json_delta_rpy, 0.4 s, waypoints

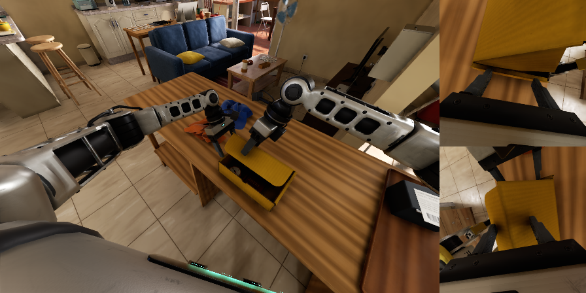R 438 -8 981, -11 33 -94, 85 -46 -26, 68. L 499 74 882, -25 -45 -86, -87 49 0, 83. Base. Head 14 50. Camera 112 18 1348, 63 15 -76, 24 -97 0

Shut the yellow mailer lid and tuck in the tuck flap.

{"right": {"position": {"x": -5.0, "y": 2.4, "z": -10.8}, "rotation": {"roll": -2.5, "pitch": -5.0, "yaw": 0.1}, "grip": 0.61}, "left": {"position": {"x": -0.6, "y": 0.8, "z": -12.5}, "rotation": {"roll": 1.1, "pitch": -0.2, "yaw": 0.1}, "grip": 0.76}, "head": {"pan": -0.1, "tilt": -0.1}}
